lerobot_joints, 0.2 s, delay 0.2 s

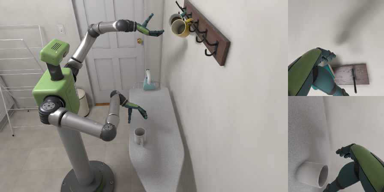R joints 79 21 -90 111 24 -112 48, 538 -92 1028, 22 -67 -71, 96 27 5, 96, tips 15 -12 123, 21 105 125, 4 106 126, -12 107 122, -28 104 102. L joints 143 30 -111 80 64 -55 -88, 684 200 1585, 85 31 43, -52 34 78, 96, tips 15 12 123, 21 -105 124, 4 -106 125, -13 -107 121, -28 -104 102. Camera 552 -1053 1983, 3 79 -62, 100 -4 -1
{"right_j1.pos": 78.7, "right_j2.pos": 20.8, "right_j3.pos": -89.8, "right_j4.pos": 111.1, "right_j5.pos": 24.2, "right_j6.pos": -112.0, "right_j7.pos": 48.0, "right_grip.pos": 100, "right_thumb_x.pos": 14.7, "right_thumb_y.pos": -12.5, "right_thumb_z.pos": 122.9, "right_index_x.pos": 21.4, "right_index_y.pos": 104.5, "right_index_z.pos": 124.7, "right_middle_x.pos": 3.9, "right_middle_y.pos": 105.8, "right_middle_z.pos": 125.6, "right_ring_x.pos": -12.2, "right_ring_y.pos": 107.4, "right_ring_z.pos": 121.7, "right_little_x.pos": -27.9, "right_little_y.pos": 104.5, "right_little_z.pos": 102.1, "left_j1.pos": 143.0, "left_j2.pos": 29.9, "left_j3.pos": -110.8, "left_j4.pos": 80.0, "left_j5.pos": 64.0, "left_j6.pos": -55.0, "left_j7.pos": -88.3, "left_grip.pos": 100, "left_thumb_x.pos": 14.9, "left_thumb_y.pos": 12.1, "left_thumb_z.pos": 123.0, "left_index_x.pos": 21.1, "left_index_y.pos": -105.5, "left_index_z.pos": 124.2, "left_middle_x.pos": 4.0, "left_middle_y.pos": -106.2, "left_middle_z.pos": 125.3, "left_ring_x.pos": -12.6, "left_ring_y.pos": -107.3, "left_ring_z.pos": 121.2, "left_little_x.pos": -28.0, "left_little_y.pos": -104.4, "left_little_z.pos": 102.2}

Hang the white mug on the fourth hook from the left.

{"right_j1.pos": 81.2, "right_j2.pos": 17.2, "right_j3.pos": -95.5, "right_j4.pos": 105.9, "right_j5.pos": 27.4, "right_j6.pos": -115.2, "right_j7.pos": 50.1, "right_grip.pos": 100, "right_thumb_x.pos": 14.8, "right_thumb_y.pos": -12.1, "right_thumb_z.pos": 122.9, "right_index_x.pos": 21.4, "right_index_y.pos": 106.0, "right_index_z.pos": 124.4, "right_middle_x.pos": 4.0, "right_middle_y.pos": 105.2, "right_middle_z.pos": 125.5, "right_ring_x.pos": -12.1, "right_ring_y.pos": 107.4, "right_ring_z.pos": 121.7, "right_little_x.pos": -27.7, "right_little_y.pos": 103.8, "right_little_z.pos": 102.1, "left_j1.pos": 143.0, "left_j2.pos": 29.9, "left_j3.pos": -110.8, "left_j4.pos": 80.0, "left_j5.pos": 64.0, "left_j6.pos": -54.9, "left_j7.pos": -88.3, "left_grip.pos": 100, "left_thumb_x.pos": 14.9, "left_thumb_y.pos": 12.1, "left_thumb_z.pos": 123.0, "left_index_x.pos": 21.2, "left_index_y.pos": -105.2, "left_index_z.pos": 124.4, "left_middle_x.pos": 4.1, "left_middle_y.pos": -106.1, "left_middle_z.pos": 124.5, "left_ring_x.pos": -12.5, "left_ring_y.pos": -106.7, "left_ring_z.pos": 121.3, "left_little_x.pos": -28.1, "left_little_y.pos": -103.7, "left_little_z.pos": 103.0}
